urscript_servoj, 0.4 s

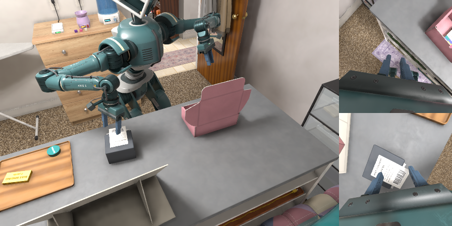R joints 88 106 -80 129 84 -101 111, 266 -477 122, 0 -22 -97, -100 -2 0, 70. L joints 88 59 -71 138 80 -98 76, 373 199 161, 37 0 -93, 0 -100 0, 26. Torso joints 361. Base. Camera 895 -859 805, -47 59 -66, 80 60 -3
servoj([1.5343, 1.8443, -1.3948, 2.2550, 1.4587, -1.7618, 1.9399]) # right
rq_move(94) # right
servoj([1.5307, 1.0250, -1.2344, 2.4086, 1.4028, -1.7088, 1.3318]) # left
rq_move(195) # left
set_torso([0.361])
set_base([0.000, 0.000, 0.0000])

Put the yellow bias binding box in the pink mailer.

servoj([1.5081, 2.0331, -1.4091, 2.0759, 1.4246, -1.7183, 1.8101]) # right
servoj([1.5303, 1.0241, -1.2355, 2.4089, 1.4012, -1.7094, 1.3328]) # left
set_base([0.000, 0.000, -0.0001])
